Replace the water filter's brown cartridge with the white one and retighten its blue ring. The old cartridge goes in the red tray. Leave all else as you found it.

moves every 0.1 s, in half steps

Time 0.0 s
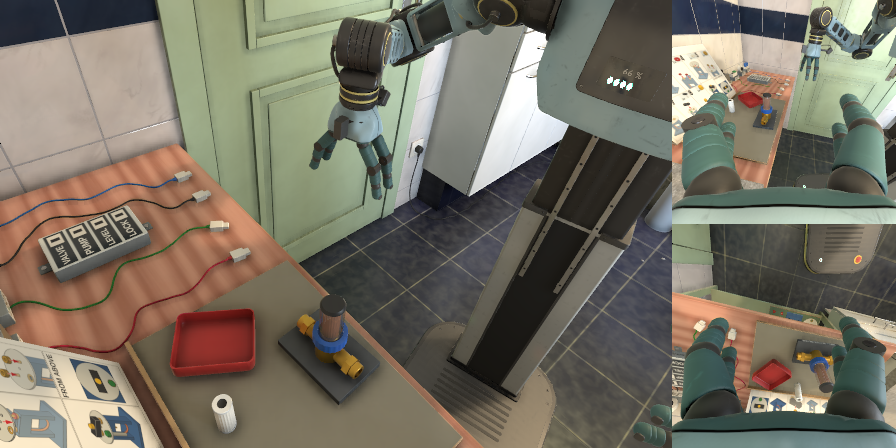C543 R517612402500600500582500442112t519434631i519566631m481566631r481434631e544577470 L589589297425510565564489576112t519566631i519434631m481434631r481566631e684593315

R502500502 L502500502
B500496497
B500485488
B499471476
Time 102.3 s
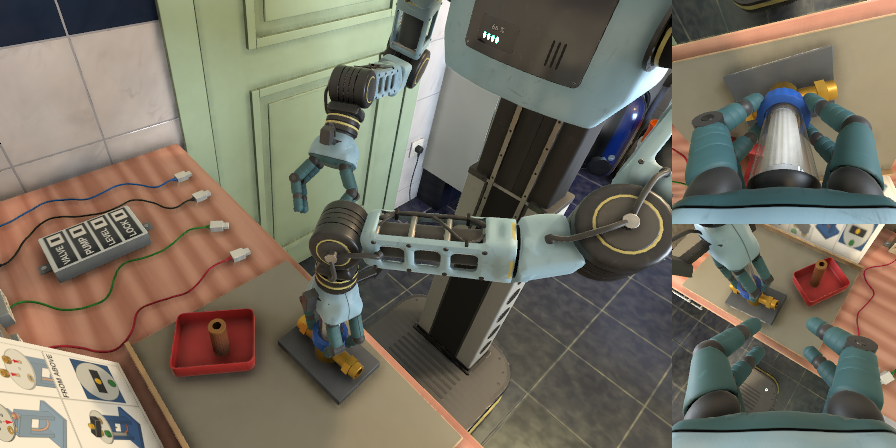C543 R504623388478571434405500532046t518469631i519531631m481531631r481469631e549599492 L510650345500600500546500411038t520526630i519472631m481473631r481527630e584577331

L502502500500546500500t499472488r500459479
L502500500500548500500i500542479e494488496
L502500500500548500500
L502500500500546500500t499473489
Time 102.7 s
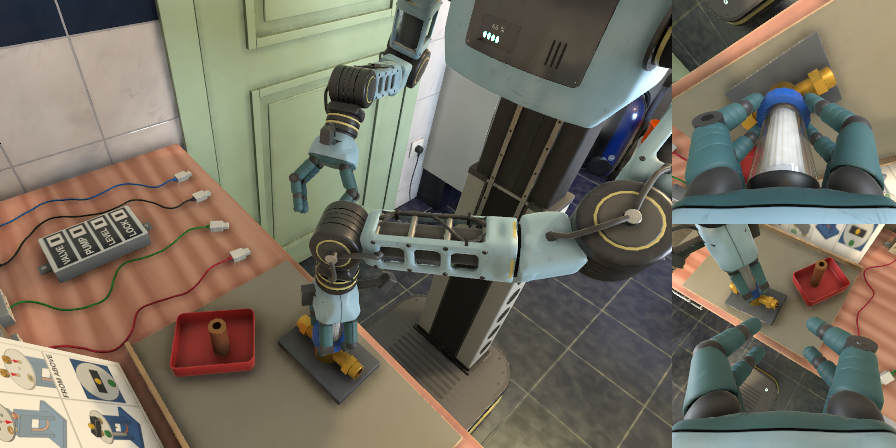C543 R504623388478571434405500532046t518469631i519531631m481531631r481469631e550599492 L510650345500600500520500402038t520526630i519472631m481473631r481526630e583575330

L504500500500546500500
L504500500500546500500
L504500500500546500500
L504500500500546500500
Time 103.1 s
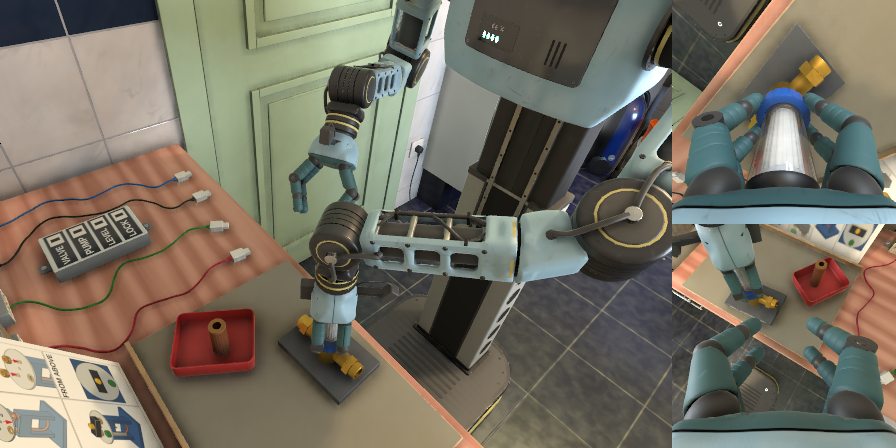C543 R503623388478571434405500532046t518469631i519531631m481531631r481469631e550599492 L510650345500600501492501400038t520526630i519472631m481473631r481526630e583574329

L504500502500542500500
L504500500498538500500
L504500500498534500500
L504500500500532500500
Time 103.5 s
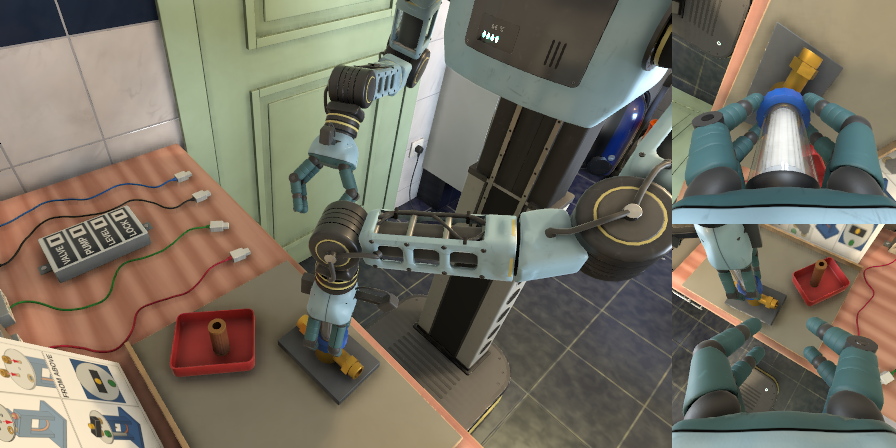C543 R503623388478571434405500532046t518469631i519531631m481531631r481469631e550599492 L510650345500600500470500405038t520526630i519472631m481473631r481527630e583574329

L504500500500530500500
L504500500500532500500
L504500500500532500500
L504500500500532500500
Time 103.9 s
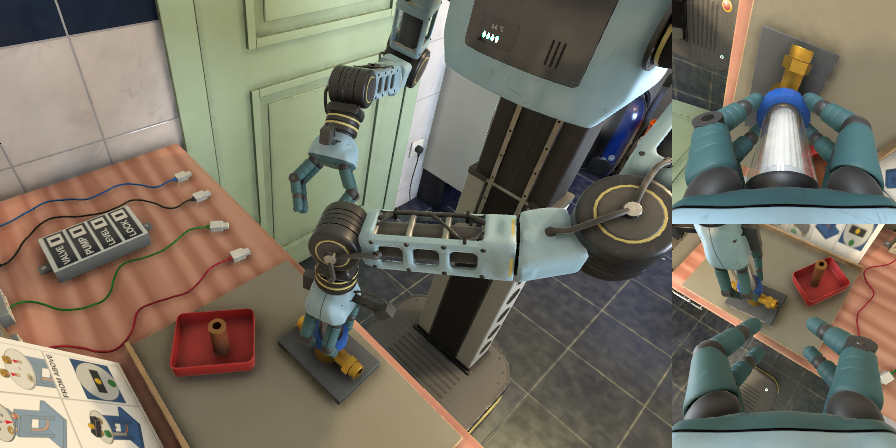C543 R504623388478571434405500532046t518469631i519531631m481531631r481469631e550599492 L510650345500600501452500412038t520526630i519472631m481473631r481527630e582573329

L504500500500532500500
L504500500498532500500
L504500500498532500500
L504500500500530500500
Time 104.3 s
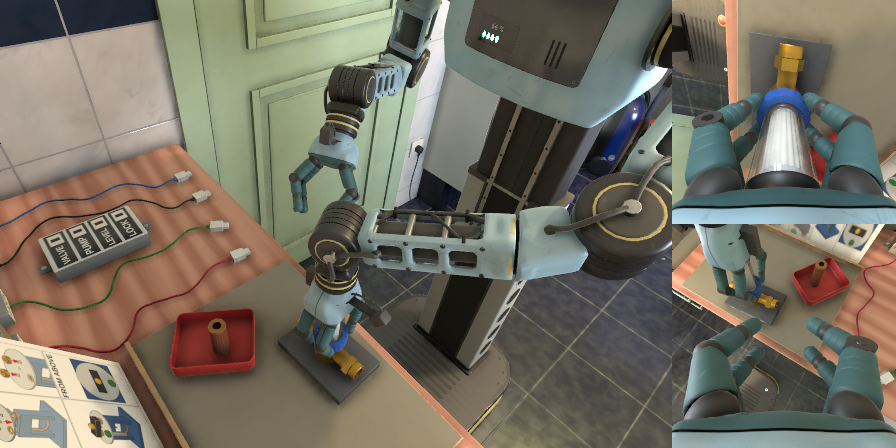C543 R504623388478571434405500532046t518469631i519531631m481531631r481469631e550599492 L510651345500600500437500423038t520526630i519472631m481473631r481527630e582573329

L504500500500526500500
L504500500500520500500
L504500500500514500500
L504500500500512500500
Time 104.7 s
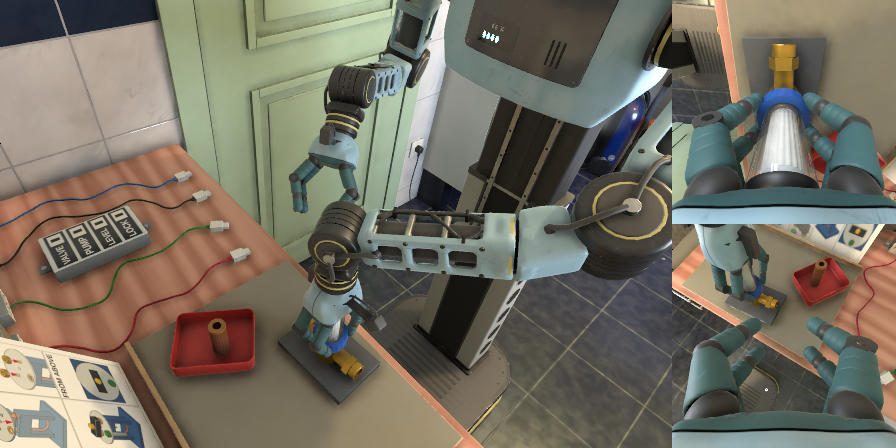C543 R504623388478571434405500532046t518469631i519531631m481531631r481469631e550599492 L510651345500600501428500430038t520526630i519472631m481473631r481527630e582572329

L504500500500510500500
L504500500498512500500
L504500500498518500500
L504500500500524500500
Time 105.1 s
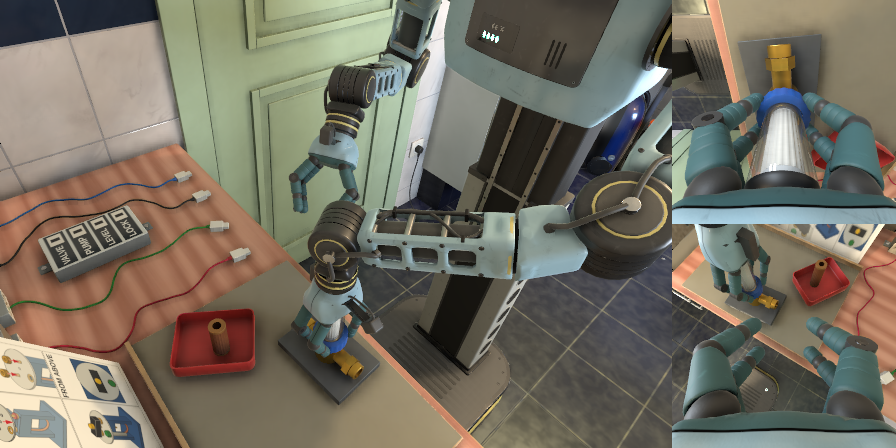C543 R504623388478571434405500532046t518469631i519531631m481531631r481469631e550599492 L510651345500600500422500437038t520526630i519472631m481473631r481527630e582572329

L504500500500528500500
L504500500500530500500e496492496
L504500500500532502500
L504500500500532502500
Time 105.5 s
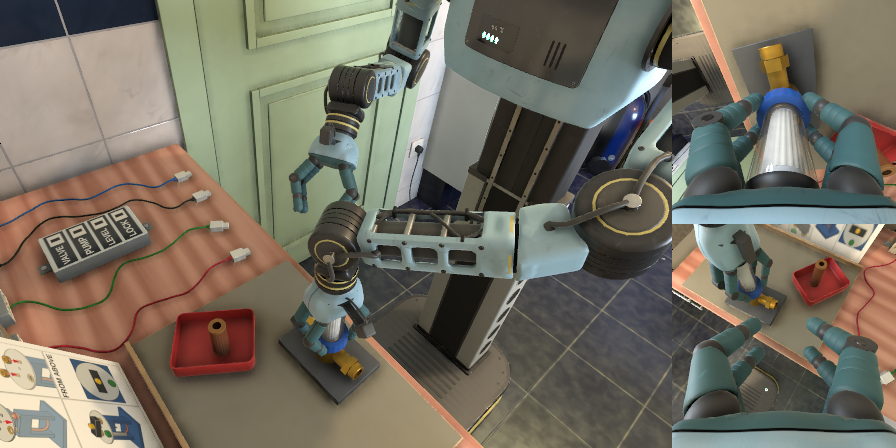C543 R504623388478571434405500532046t518469631i519531631m481531631r481469631e550599492 L510651345500600501413500451038t520526630i519472631m481473631r481527630e581571328

L502498500500498500500
Lt498474490i501542479m501541479r501459479
Li501542479m501541479r501459479
Li501542479m501542478r501459479
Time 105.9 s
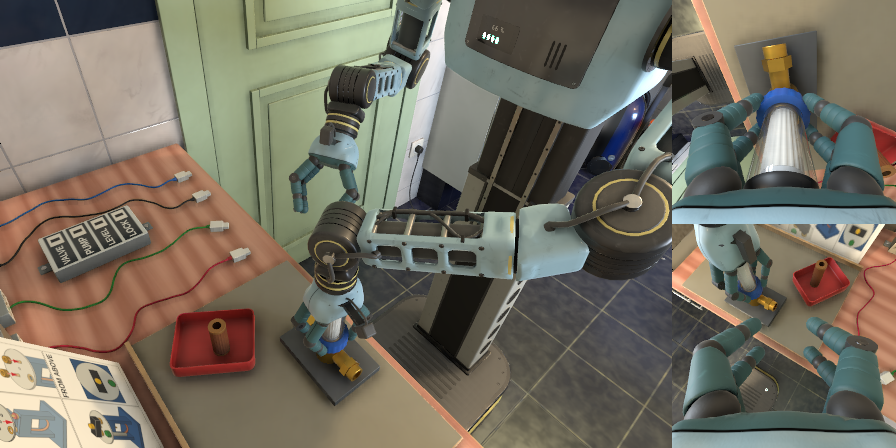C543 R504623388478571434405500532046t518469631i519531631m481531631r481469631e549599492 L510651345500600501414501449038t519526630i519472631m481473631r481526630e581571328

Li501542479m501542478r501460479
Lt499478493i501535485m501535485r501466485
Lt500491498i500514496m500514496r500486496
Lt500501500i500499500m500499500r500501500
Lt500503500i500497500m500497500r500503500
Lt500504500i500496500m500496500r500505500
Lt500516500i500485500m500485500r500516500
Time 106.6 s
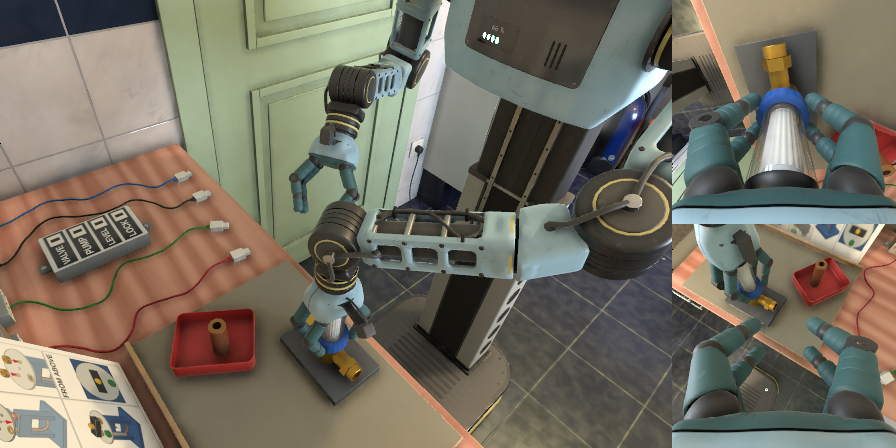C543 R504623388478571434405500532046t518469631i519531631m481531631r481469631e549599492 L510650345500600501414500449045t519530630i519468631m481469631r481530630e581571328

Lt499521500i500478500m500479500r500522500
L502486500t499515500i500485500m500485500r500516500
L504468500t499506500i500494500m500494500r500507500
L504442500
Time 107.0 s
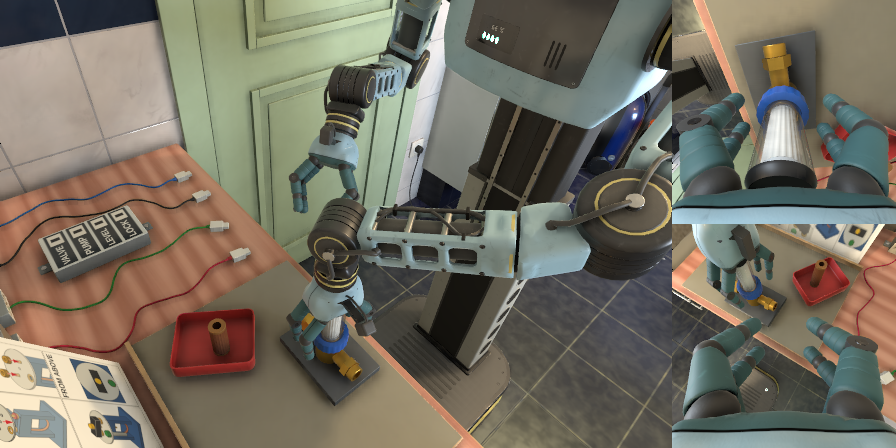C543 R504623388478571434405500532046t518469631i519531631m481531631r481469631e549599492 L510648345500600500414500448081t519548631i519451631m481452631r481548631e581570327

L504420502i500501500
L502402502
L504396502500500504500
L514402503497500514500
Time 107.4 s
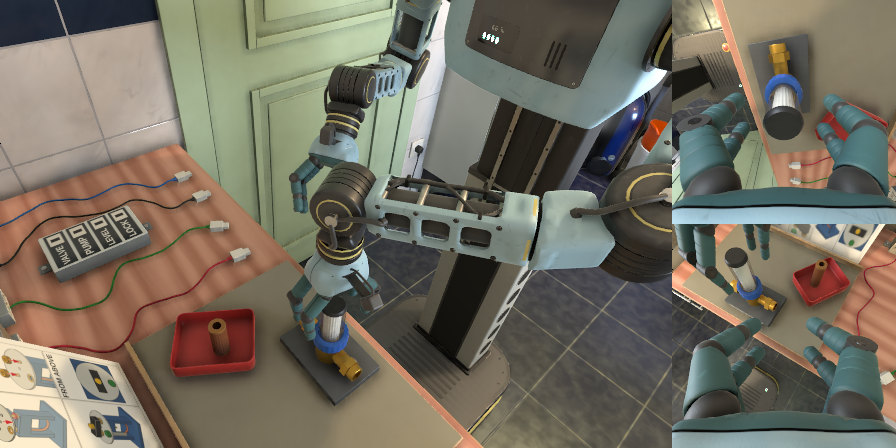C543 R504623388478571434405500532046t518469631i519531631m481531631r481469631e549599492 L511633345499600500414499448081t518548631i519452631m481452631r481548631e583565322

L528412506494500528500
L549432509492500534500
L563450513492500536500
L563468513494500530500
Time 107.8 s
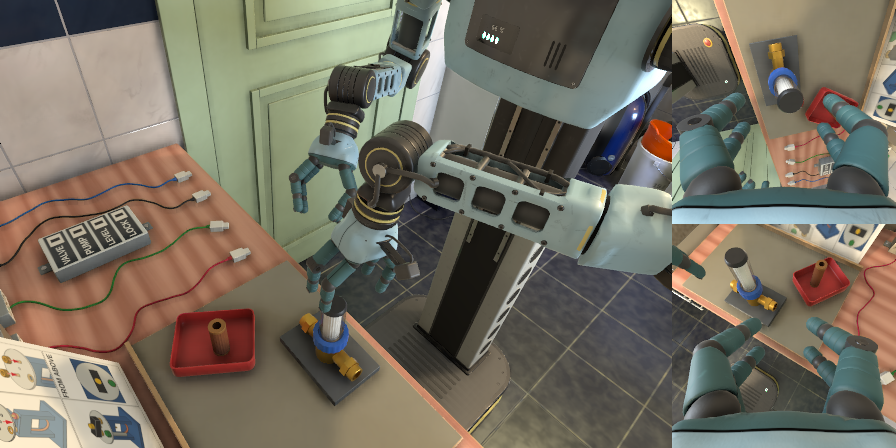C543 R504623388478571434405500532046t518469631i519531631m481531631r481469631e549599492 L516620346481598495416481449081t518548631i519452631m481452631r481548631e595562313

L551482513497500522500
L530492508
L514496505500500504500
hold
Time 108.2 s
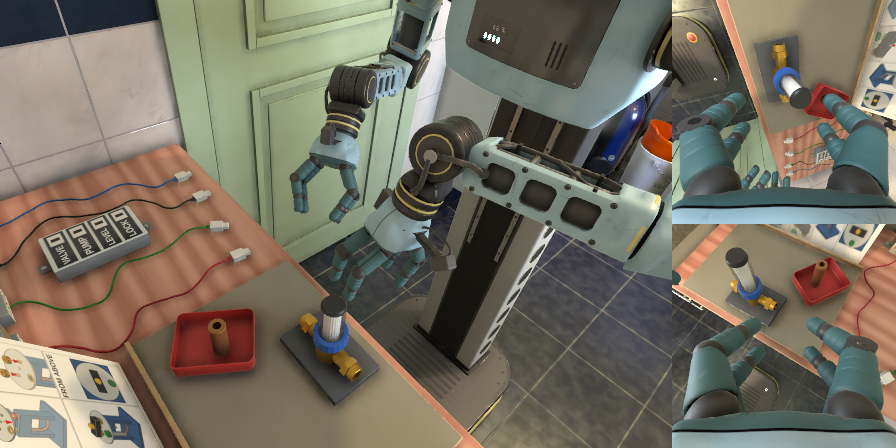C543 R504623388478571434405500532046t518469631i519531631m481531631r481469631e549599492 L523618348471596494419472449081t518548631i519452631m481452631r481548631e603562310

hold
hold
L502500502
hold
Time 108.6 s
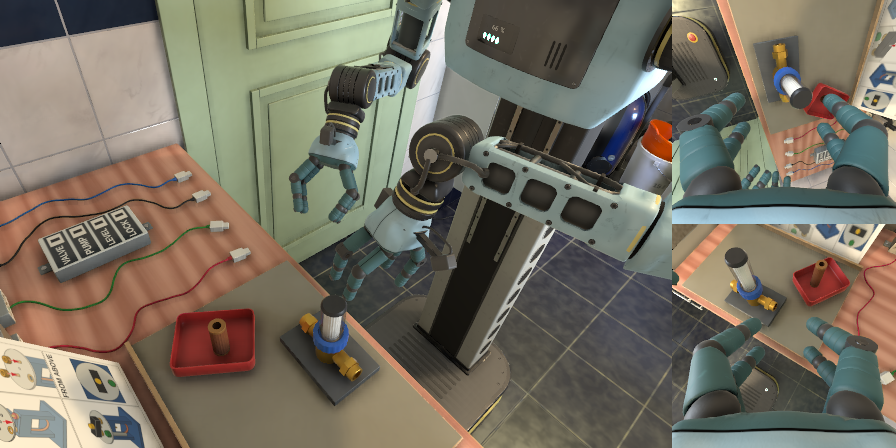C543 R504623388478571434405500532046t518469631i519531631m481531631r481469631e549599492 L523618348471596494419472449081t518548631i519452631m481452631r481548631e603562310

hold
hold
hold
hold
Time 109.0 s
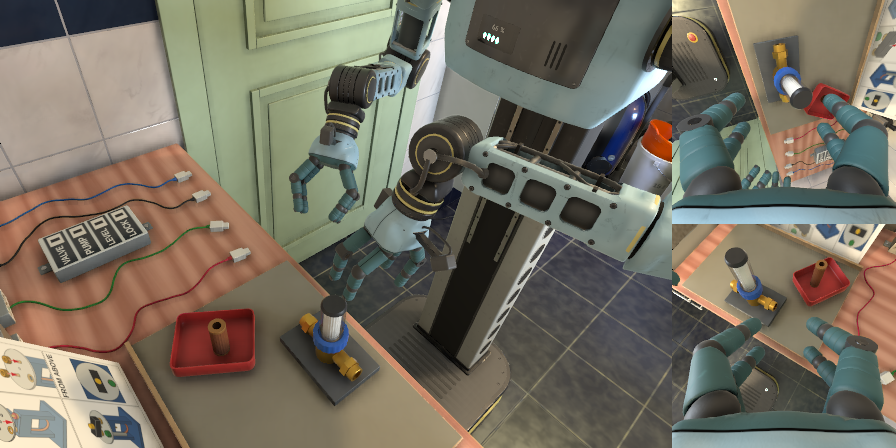C543 R504623388478572434405500532046t518469631i519531631m481531631r481469631e549599492 L523618348471596494419472449081t518548631i519452631m481452631r481548631e603562310

L502498502
done
